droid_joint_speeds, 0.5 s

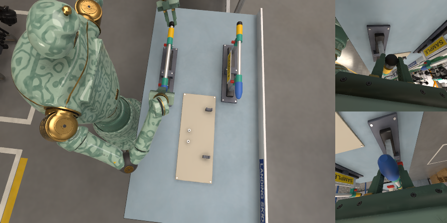R joints 50 22 -48 116 101 -102 14, 395 20 1031, 1 65 -76, -100 1 0, 35. L joints 71 96 -80 102 150 -68 -90, 396 421 1029, 29 -61 -73, 93 0 37, 29. Torso joints 368. Base. Camera 452 -340 1933, -3 27 -96, 99 10 0

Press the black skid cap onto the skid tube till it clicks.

[0.00, 0.00, 0.00, 0.00, 0.00, 0.00, 0.00, 1.00, -0.01, 0.00, 0.01, 0.08, -0.06, 0.07, 0.05, 0.83, 0.000, 0.000, 0.000, 0.000]
